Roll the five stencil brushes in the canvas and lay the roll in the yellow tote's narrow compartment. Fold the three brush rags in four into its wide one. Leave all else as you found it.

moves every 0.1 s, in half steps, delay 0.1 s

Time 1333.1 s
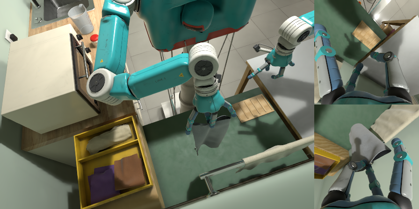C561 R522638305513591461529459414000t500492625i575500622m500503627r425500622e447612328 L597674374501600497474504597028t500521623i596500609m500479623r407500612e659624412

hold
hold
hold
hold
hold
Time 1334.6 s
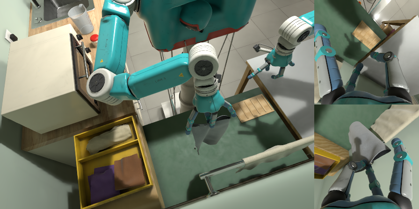C561 R522638305513591461529459414000t500492625i575500622m500503627r425500622e447612328 L597674374501600497474504597028t500521623i596500609m500479623r407500612e659624412

hold
hold
hold
hold
hold
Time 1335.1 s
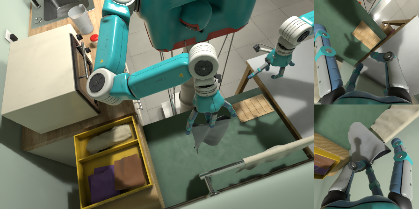C561 R522638305513591461529459414000t500492625i575500622m500503627r425500622e447612328 L597674374501600497474504597028t500521623i596500609m500479623r407500612e659624412

hold
hold
hold
hold
hold
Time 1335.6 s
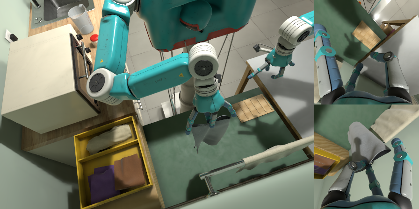C561 R522638305513591461529459414000t500492625i575500622m500503627r425500622e447612328 L597674374501600497474504597028t500521623i596500609m500479623r407500612e659624412

hold
hold
hold
hold
R480496500e477486500
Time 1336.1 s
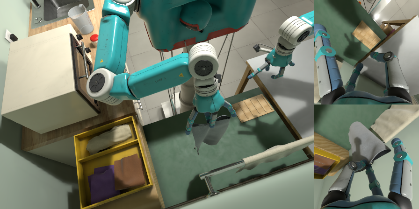C561 R522638305513591461529459414000t500492625i575500622m500503627r425500622e447612328 L597674374501600497474504597028t500521623i596500609m500479623r407500612e659624412

R460494501e451476502
R450492501499498498500e445482507
R450492501
R449492499
R446492499498500501500
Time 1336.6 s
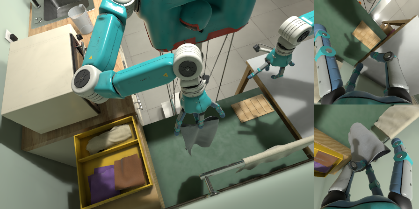C561 R509636304514591461530458414000t500492625i575500622m500503627r425500622e433608330 L597674374501600497474504597028t500521623i596500609m500479623r407500612e659624412

R442494500497500500500
R439494499497498500500
R435496497
R432496497
R426496496497500500500
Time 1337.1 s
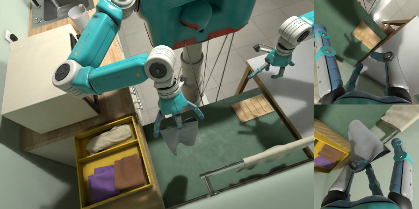C561 R494636303514590459531457415000t500492625i575500622m500503627r425500622e416607338 L597674374501600497474504597028t500521623i596500609m500479623r407500612e659624412

R419496497497498500500
R415496498497498500500
R412498497e428488563
R408498495499500498500e431480571
R410498494496498498500e435462576
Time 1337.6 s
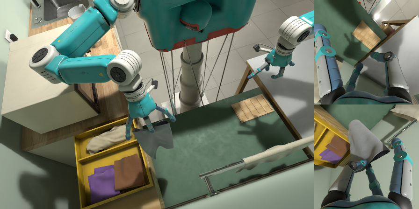C561 R471636302516589458531455416000t500492625i575500622m500503627r425500622e396602355 L597674374501600496474504597028t500521623i596500609m500479623r407500612e659624412

R411498493
R411498490497500500500
R412498485497500500500
R411498483
R411498483499500498500
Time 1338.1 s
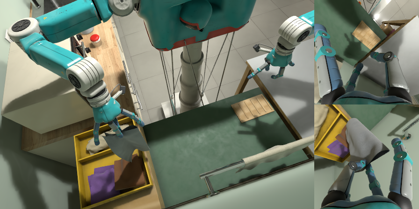C561 R446636299517588456532452418000t500492625i575500622m500503627r425500622e384588374 L597674374501600497474504597028t500521623i596500609m500479623r407500612e659624412

R417498484497500500500
R423500486497498500500
R432500487497498500500
R445500487
R458502492
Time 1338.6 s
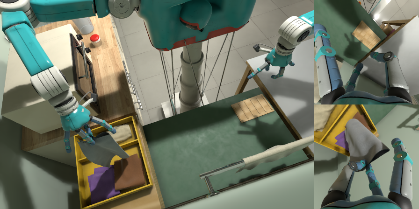C561 R424636294518587454532451419000t500492625i575500622m500503627r425500622e383574382 L597674374501600496474504597028t500521623i596500609m500479623r407500612e659624412

R472504496
R483504498497500500500
R490508500
R491512502500500500500
R493516501
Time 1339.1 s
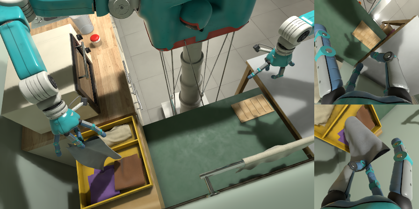C561 R419638293518586453532450420000t500492625i575500622m500503627r425500622e384572383 L597674374501600496474504597028t500521623i596500609m500479623r407500612e659624412

R496516501
R497516502
R498516501
hold
R500500500
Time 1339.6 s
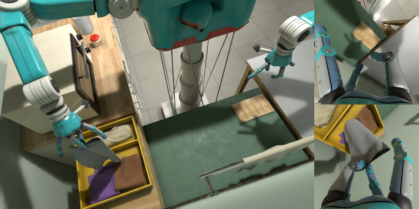C561 R418643293519587454532450420000t500492625i575500622m500503627r425500622e383576382 L597674374501600496474504597028t500521623i596500609m500479623r407500612e659624412

hold
hold
hold
hold
hold
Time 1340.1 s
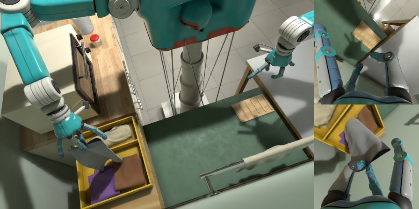C561 R418643293518587453532450420000t500492625i575500622m500503627r425500622e383576382 L597674374501600496474504597028t500521623i596500609m500479623r407500612e659624412

hold
hold
hold
hold
hold
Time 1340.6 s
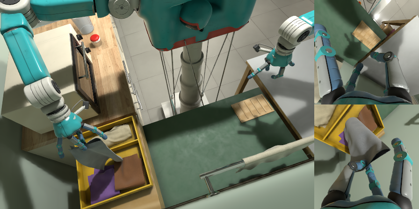C561 R418643293518587453532450420000t500492625i575500622m500503627r425500622e383576382 L597674374501600496474504597028t500521623i596500609m500479623r407500612e659624412

hold
hold
hold
hold
hold
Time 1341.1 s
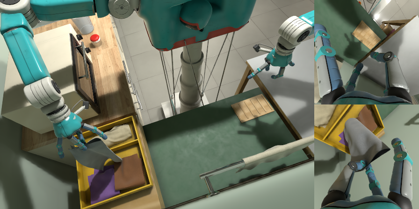C561 R418643293518587453532450420000t500492625i575500622m500503627r425500622e383576382 L597674374501600496474504597028t500521623i596500609m500479623r407500612e659624412

hold
hold
hold
R499502506
R497508510
R497510510
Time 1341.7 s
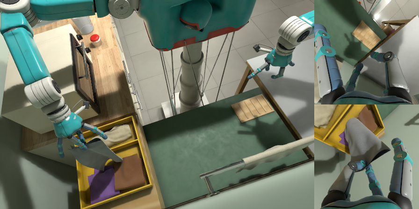C561 R418645294518587453532450420000t500492625i575500622m500503627r425500622e383575383 L597674374501600496474504597028t500521623i596500609m500479623r407500612e659624412

R499510508
R498512507
R499514506
R501516502
R503518500
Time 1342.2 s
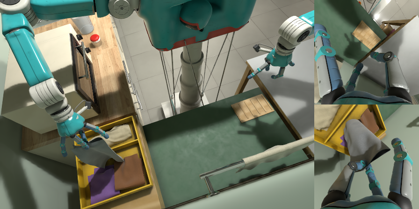C561 R418649295518587454532450420000t500492625i575500622m500503627r425500622e382577383 L597674374501600496474504597028t500521623i596500609m500479623r407500612e659624412

R503520498
R505522496
R505520494
R507518489499502498500
R511516481
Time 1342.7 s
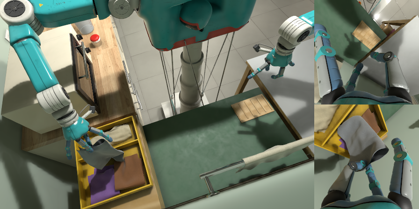C561 R420656293519586453531449420000t500492625i575500622m500503627r425500622e381586381 L597674374501600496474504597028t500521623i596500609m500479623r407500612e659624412

R513514475497502500500
R514512472
R512512473
R510510474497502500500
R510510477
